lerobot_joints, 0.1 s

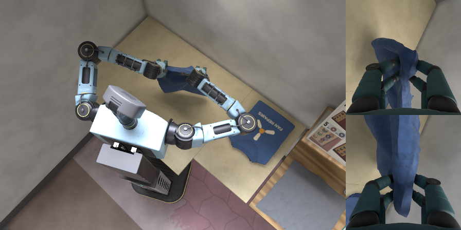R joints 72 66 -65 136 62 -87 63, 462 -206 358, 53 3 -85, 85 3 53, 3, tips 18 -11 128, 19 9 129, -19 8 129, -19 -9 129. L joints 109 20 -100 117 72 -84 -78, 452 5 358, 53 2 -85, 85 4 53, 3, tips 19 11 129, 19 -8 128, -19 -9 129, -19 9 129. Torso joints 811. Base. Camera -209 -381 1700, 29 18 -94, 28 -95 -9
{"right_j1.pos": 71.6, "right_j2.pos": 66.1, "right_j3.pos": -64.7, "right_j4.pos": 135.6, "right_j5.pos": 61.9, "right_j6.pos": -86.8, "right_j7.pos": 63.5, "right_grip.pos": 3, "right_thumb_x.pos": 18.0, "right_thumb_y.pos": -10.6, "right_thumb_z.pos": 128.1, "right_index_x.pos": 18.6, "right_index_y.pos": 8.7, "right_index_z.pos": 129.1, "right_middle_x.pos": -18.6, "right_middle_y.pos": 8.3, "right_middle_z.pos": 129.0, "right_ring_x.pos": -18.6, "right_ring_y.pos": -9.5, "right_ring_z.pos": 129.0, "left_j1.pos": 108.5, "left_j2.pos": 19.5, "left_j3.pos": -100.4, "left_j4.pos": 117.0, "left_j5.pos": 71.9, "left_j6.pos": -84.1, "left_j7.pos": -77.9, "left_grip.pos": 3, "left_thumb_x.pos": 18.7, "left_thumb_y.pos": 11.3, "left_thumb_z.pos": 128.6, "left_index_x.pos": 18.6, "left_index_y.pos": -8.2, "left_index_z.pos": 128.4, "left_middle_x.pos": -18.6, "left_middle_y.pos": -8.7, "left_middle_z.pos": 129.1, "left_ring_x.pos": -18.6, "left_ring_y.pos": 9.2, "left_ring_z.pos": 129.2, "t1.pos": 810.7, "forward.pos": 0.0, "left.pos": 0.0, "turn_left.pos": 0.0}

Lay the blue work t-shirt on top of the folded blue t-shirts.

{"right_j1.pos": 71.6, "right_j2.pos": 66.2, "right_j3.pos": -64.7, "right_j4.pos": 135.8, "right_j5.pos": 62.0, "right_j6.pos": -86.9, "right_j7.pos": 63.7, "right_grip.pos": 0, "right_thumb_x.pos": 19.0, "right_thumb_y.pos": 14.6, "right_thumb_z.pos": 113.3, "right_index_x.pos": 18.6, "right_index_y.pos": -28.8, "right_index_z.pos": 98.6, "right_middle_x.pos": -18.6, "right_middle_y.pos": -27.9, "right_middle_z.pos": 99.6, "right_ring_x.pos": -18.6, "right_ring_y.pos": 28.0, "right_ring_z.pos": 98.7, "left_j1.pos": 108.6, "left_j2.pos": 19.5, "left_j3.pos": -100.4, "left_j4.pos": 117.1, "left_j5.pos": 71.8, "left_j6.pos": -84.2, "left_j7.pos": -77.9, "left_grip.pos": 0, "left_thumb_x.pos": 18.2, "left_thumb_y.pos": -14.4, "left_thumb_z.pos": 112.8, "left_index_x.pos": 18.6, "left_index_y.pos": 29.0, "left_index_z.pos": 98.0, "left_middle_x.pos": -18.6, "left_middle_y.pos": 28.6, "left_middle_z.pos": 98.6, "left_ring_x.pos": -18.6, "left_ring_y.pos": -29.1, "left_ring_z.pos": 98.0, "t1.pos": 810.8, "forward.pos": -33.3, "left.pos": -52.5, "turn_left.pos": -4.8}
